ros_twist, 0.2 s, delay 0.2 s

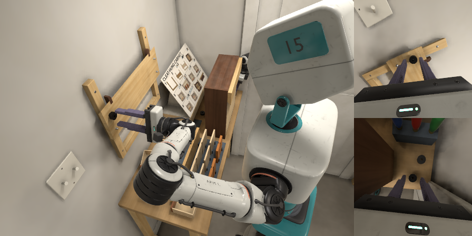R 440 -645 39, 21 3 -98, 15 -99 0, 50. L 593 184 474, 98 19 0, 5 -27 96, 44. Base. Camera 49 547 1040, 43 -56 -70, -85 -52 -11

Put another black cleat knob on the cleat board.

right_twist: {linear: {x: 0.013, y: 0.006, z: -0.047}, angular: {x: 0.00, y: 0.00, z: 0.00}}
right_gripper: {position: 0.050}
left_twist: {linear: {x: 0.000, y: 0.000, z: 0.000}, angular: {x: 0.00, y: 0.00, z: 0.00}}
left_gripper: {position: 0.044}
cmd_vel: {linear: {x: 0.000, y: 0.000}, angular: {z: 0.00}}
